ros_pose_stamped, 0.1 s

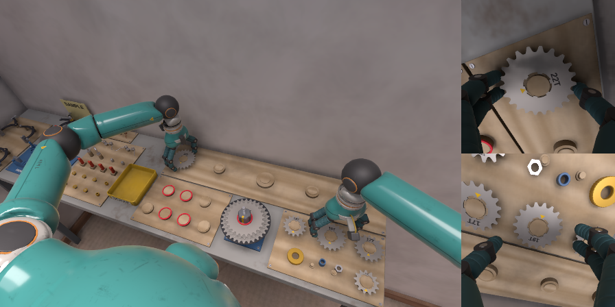R 392 -279 61, 1 4 -100, -37 93 3, 90, tips 0 -54 145, 12 53 147, -12 53 147. L 528 260 17, -2 1 -100, 92 -39 -2, 87, tips 0 53 146, 12 -52 147, -12 -51 147. Base. Camera 13 -206 749, 59 31 -74, 36 -93 -10
right_pose: {position: {x: 0.3919, y: -0.2787, z: 0.0614}, orientation: {x: -0.187, y: 0.982, z: 0.017, w: 0.008}}
right_gripper: {position: 0.0896}
right_thumb: {thumb_x: 0.0000, thumb_y: -0.0540, thumb_z: 0.1454}
right_index: {index_x: 0.0115, index_y: 0.0529, index_z: 0.1472}
right_middle: {middle_x: -0.0115, middle_y: 0.0525, middle_z: 0.1470}
left_pose: {position: {x: 0.5278, y: 0.2604, z: 0.0173}, orientation: {x: -0.834, y: -0.551, z: 0.006, w: 0.010}}
left_gripper: {position: 0.0873}
left_thumb: {thumb_x: 0.0000, thumb_y: 0.0526, thumb_z: 0.1456}
left_index: {index_x: 0.0115, index_y: -0.0523, index_z: 0.1471}
left_middle: {middle_x: -0.0115, middle_y: -0.0514, middle_z: 0.1473}
base: {forward: 0.0000, left: 0.0000, turn_left: 0.000}

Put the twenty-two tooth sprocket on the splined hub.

right_pose: {position: {x: 0.3918, y: -0.2787, z: 0.0615}, orientation: {x: -0.187, y: 0.982, z: 0.017, w: 0.008}}
right_gripper: {position: 0.0900}
right_thumb: {thumb_x: 0.0000, thumb_y: -0.0539, thumb_z: 0.1455}
right_index: {index_x: 0.0115, index_y: 0.0533, index_z: 0.1471}
right_middle: {middle_x: -0.0115, middle_y: 0.0529, middle_z: 0.1470}
left_pose: {position: {x: 0.5278, y: 0.2605, z: 0.0174}, orientation: {x: -0.834, y: -0.551, z: 0.006, w: 0.010}}
left_gripper: {position: 0.0717}
left_thumb: {thumb_x: 0.0000, thumb_y: 0.0476, thumb_z: 0.1456}
left_index: {index_x: 0.0115, index_y: -0.0483, index_z: 0.1471}
left_middle: {middle_x: -0.0115, middle_y: -0.0474, middle_z: 0.1473}
base: {forward: 0.0001, left: -0.0002, turn_left: 0.000}
